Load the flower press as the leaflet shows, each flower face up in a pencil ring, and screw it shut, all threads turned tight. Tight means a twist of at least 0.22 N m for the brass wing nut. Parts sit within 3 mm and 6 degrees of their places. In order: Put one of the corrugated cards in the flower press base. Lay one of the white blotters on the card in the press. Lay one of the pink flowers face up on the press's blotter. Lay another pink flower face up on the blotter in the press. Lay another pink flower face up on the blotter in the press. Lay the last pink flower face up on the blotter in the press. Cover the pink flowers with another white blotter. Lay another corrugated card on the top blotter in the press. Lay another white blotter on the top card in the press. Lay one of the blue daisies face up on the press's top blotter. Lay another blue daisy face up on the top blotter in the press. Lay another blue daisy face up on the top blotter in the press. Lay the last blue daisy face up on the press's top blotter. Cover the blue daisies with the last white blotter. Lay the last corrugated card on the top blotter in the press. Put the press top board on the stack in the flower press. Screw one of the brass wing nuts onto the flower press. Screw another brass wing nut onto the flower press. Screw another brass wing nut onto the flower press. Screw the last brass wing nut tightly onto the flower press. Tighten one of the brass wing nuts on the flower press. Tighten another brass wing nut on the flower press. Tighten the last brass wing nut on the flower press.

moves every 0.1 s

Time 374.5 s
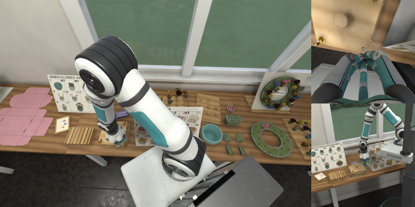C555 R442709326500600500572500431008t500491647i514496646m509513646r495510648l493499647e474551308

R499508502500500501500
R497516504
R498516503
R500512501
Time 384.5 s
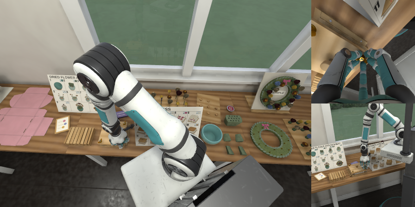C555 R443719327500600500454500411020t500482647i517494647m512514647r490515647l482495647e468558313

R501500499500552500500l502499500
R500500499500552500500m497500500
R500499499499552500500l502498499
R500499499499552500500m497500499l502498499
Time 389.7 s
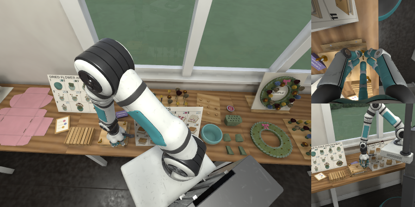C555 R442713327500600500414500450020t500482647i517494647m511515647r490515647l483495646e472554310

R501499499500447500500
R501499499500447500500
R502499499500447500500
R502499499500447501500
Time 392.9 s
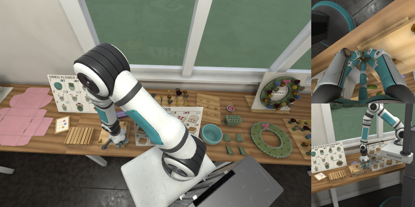C555 R443719328500600500507500600020t500482647i517495647m511515647r490515647l484494646e468558313

R503499498500552500500l499497500
R502499498500552501500
R501499498500552501500
R501499498500553500500
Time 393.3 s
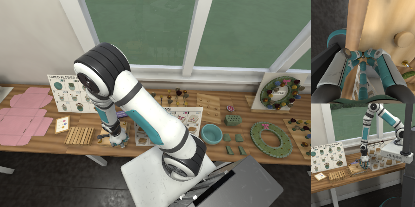C555 R443719327500600500569500573020t500482647i517494647m511515647r490515647l483494646e468558313

R501500498500553500500l500497501
R501500498500552500500
R500499498500552500500l500498501
R500499498500552500500
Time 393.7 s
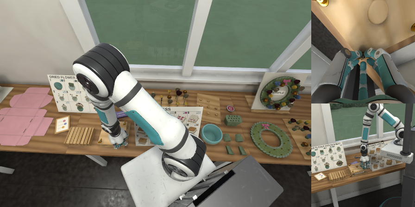C555 R443719326500600500600500493020t500482647i517494647m511515647r490515647l482493647e468558313

R500499499500539500500l501499500
R501499499500518500500
hold
Rl502499499
Ri499502499
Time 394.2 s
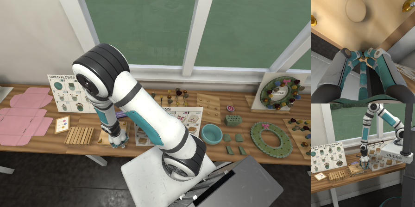C555 R443719326500600500595500468020t500482647i517494647m511515647r490515647l482494647e468558313

R501493500500495500500
R501484500501487500500
R501483500501473500500l502500499
R501491500500458500500l500501500
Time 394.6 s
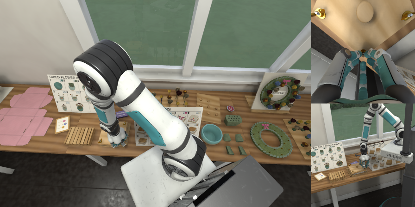C555 R443714326500600501599500489020t500482647i517495646m511515647r490515647l484493646e471554310

R501497500500450500500i500499500
R501499501500448500500l499501500
R501499500500447500500
R501499500500447500500
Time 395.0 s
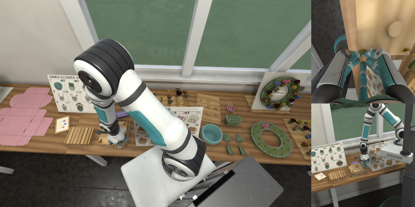C555 R443713326500600501579500561020t500482647i517495646m511515647r490515647l483494646e471554310

R501499500500447500500
R501499501500447500500
R501499501500448500500
R500499500500448500500
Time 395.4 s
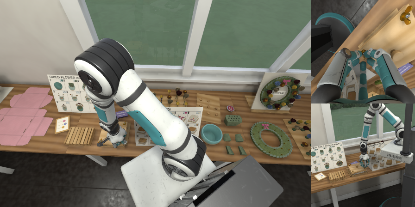C555 R442713327500600500512500599020t500482647i517494646m511515647r490515647l483494646e472554311

R500499500500447500500
R501499500500447500500
R501499501500447500500
R501499501500447500500
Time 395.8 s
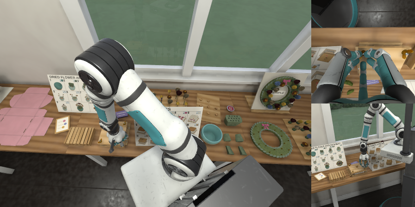C555 R442713327500600500438500578020t500482647i517494646m511515647r490515647l483494646e472554311

R501499500500447500500
R501499500500447500500
R501499500501447500500
R501499500501448500500
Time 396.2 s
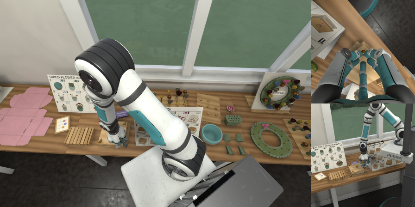C555 R442713327500600500401500510020t500482647i517494646m511515647r490515647l483494646e471554311

R500499500500448500500
R500499501500447500500
R501499501500447500500
R501499500500447500500
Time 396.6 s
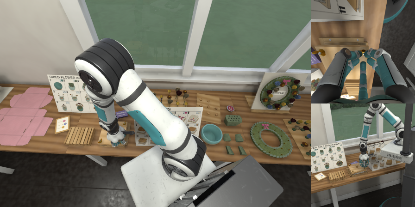C555 R442713327500600500423500436020t500482647i517494646m511515647r490515647l483494646e472554311

R501499500500447500500
R501499500501447500500
R501499500501447500500
R501499500500448500500
